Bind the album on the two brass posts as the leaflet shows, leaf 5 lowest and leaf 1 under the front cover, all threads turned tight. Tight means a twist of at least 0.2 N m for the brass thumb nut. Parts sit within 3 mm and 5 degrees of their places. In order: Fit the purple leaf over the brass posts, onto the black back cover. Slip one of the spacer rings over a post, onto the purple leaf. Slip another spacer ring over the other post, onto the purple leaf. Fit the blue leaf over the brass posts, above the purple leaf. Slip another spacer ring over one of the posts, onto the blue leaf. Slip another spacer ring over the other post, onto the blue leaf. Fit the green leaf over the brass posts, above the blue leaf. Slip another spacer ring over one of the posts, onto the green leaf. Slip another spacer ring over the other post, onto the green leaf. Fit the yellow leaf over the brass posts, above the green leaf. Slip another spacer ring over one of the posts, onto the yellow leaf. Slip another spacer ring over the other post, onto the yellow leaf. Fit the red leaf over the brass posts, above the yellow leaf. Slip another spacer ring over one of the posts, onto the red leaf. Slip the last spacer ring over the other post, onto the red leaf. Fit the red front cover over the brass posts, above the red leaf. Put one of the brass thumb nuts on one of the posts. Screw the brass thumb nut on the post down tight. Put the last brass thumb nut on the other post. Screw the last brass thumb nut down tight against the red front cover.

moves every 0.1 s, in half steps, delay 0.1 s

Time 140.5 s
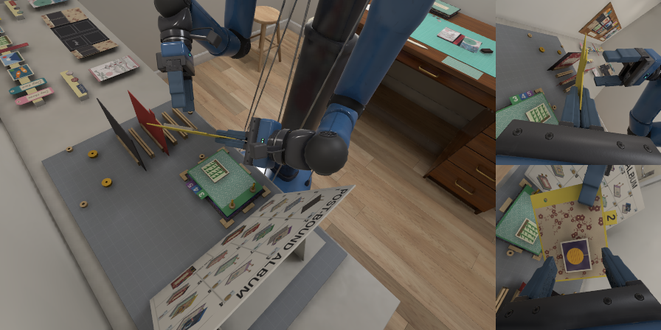C555 R471601359513566426494426433075e499612454 L492604343416535541511436576006e578612383

hold
hold
hold
R500502498
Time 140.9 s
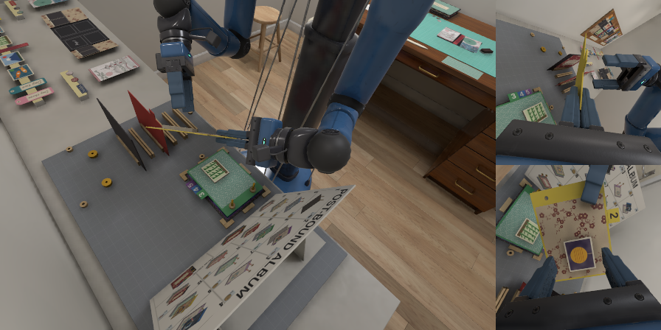C555 R471601359513566426493426433075e499612454 L492603342415534540508434574006e578612384

R501506494
R501512485
R499516478
R500520475498500500500
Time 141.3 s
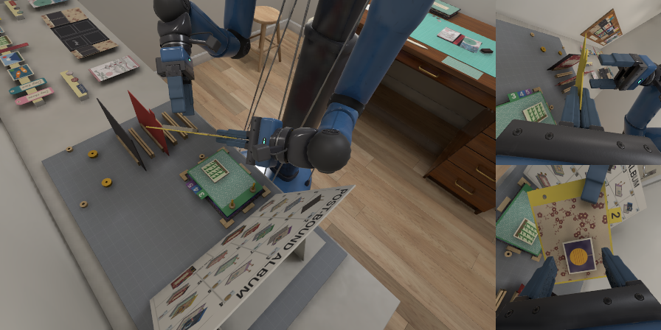C555 R471603356513566426494426433075e499612453 L492603342415534540508434574006e578612384

R500522475
R499518480
R499512486
R500508492
